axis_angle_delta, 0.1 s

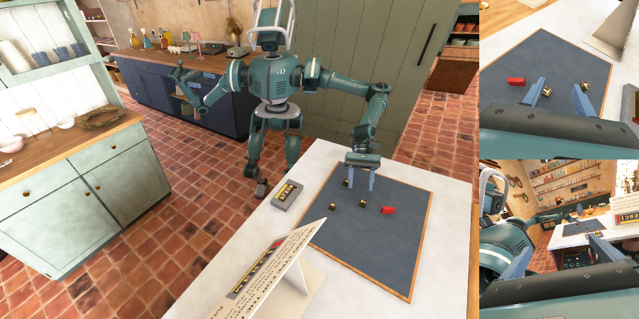R 277 -296 1145, 22 97 -7, 97 -23 -4, 110. L 630 439 900, 81 1 -58, 0 -100 -2, 53. Base. Camera 1257 253 1516, -71 -31 -64, -31 94 -11

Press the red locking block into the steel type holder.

right position: 0.0 0.0 0.0
left position: 0.3 5.0 -0.6; rotation: 0.03 -0.04 1.00 4.3
